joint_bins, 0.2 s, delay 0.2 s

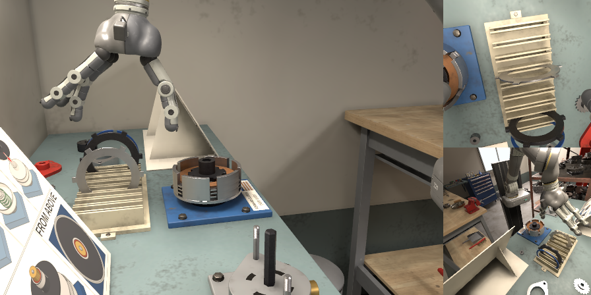R joints -7 34 -22 73 -2 87 -53, 712 -27 185, 10 16 -98, 98 16 12, 149, tips 0 -87 176, 30 124 157, 0 85 178, -30 125 157. Torso joints 690. Base. Camera 424 640 332, 16 -95 -29, -99 -16 -2

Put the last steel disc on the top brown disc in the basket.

113 133 121 123 109 121 140 249 128 128 128 128 128 128 128 128 128 128 128 128 128 128 128 128
